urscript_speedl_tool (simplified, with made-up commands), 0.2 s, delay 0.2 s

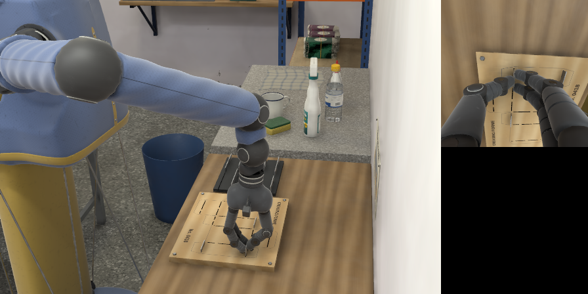R 33 891 1267, -7 100 2, -97 -8 21, 0, tips 0 -10 176, 15 8 177, -15 8 177. Base. Camera 936, -2 44 90, 100 4 0

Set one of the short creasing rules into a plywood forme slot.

speedl(in_tool([0.002, 0.000, 0.014, 0.00, 0.00, 0.00]), a=5)
rq_move(255)
set_thumb([0.000, 0.000, 0.000])
set_index([0.000, 0.000, 0.000])
set_middle([0.000, 0.000, 0.000])
set_base([0.000, 0.000, 0.00])
